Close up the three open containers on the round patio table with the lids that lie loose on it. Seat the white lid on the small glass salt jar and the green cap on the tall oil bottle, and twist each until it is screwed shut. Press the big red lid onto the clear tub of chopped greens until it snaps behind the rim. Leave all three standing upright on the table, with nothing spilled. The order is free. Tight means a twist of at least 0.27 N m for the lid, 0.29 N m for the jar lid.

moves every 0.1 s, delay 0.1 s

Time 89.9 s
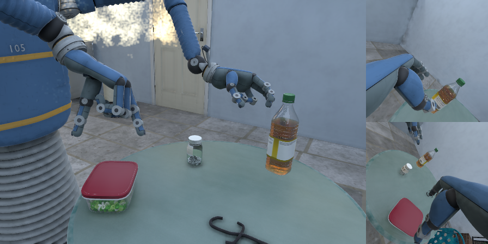C522 R450576433501594466600498499107t526485697i527665698m511570619r481564606e360467371 L572579507528545415405500469099t527488698i542363700m511362700r481436606e477471609

hold
hold
hold
hold
hold
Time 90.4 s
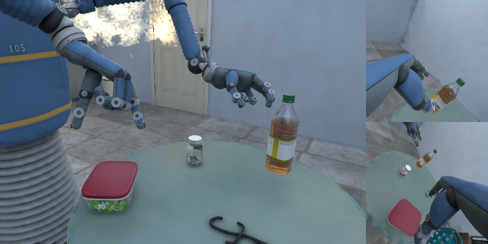C522 R450572433501594466600499499107t526485697i527665698m511570619r481564606e360463372 L572579507528546415405500469099t527488698i542363700m511362700r481436606e477471609

hold
hold
hold
hold
hold
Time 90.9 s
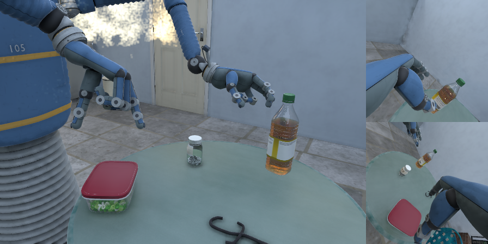C522 R450572433501594466600499499107t526485697i527665698m511570619r481564606e360463372 L572579507528546415405500469099t527488698i542363700m511362700r481436606e477471609

done
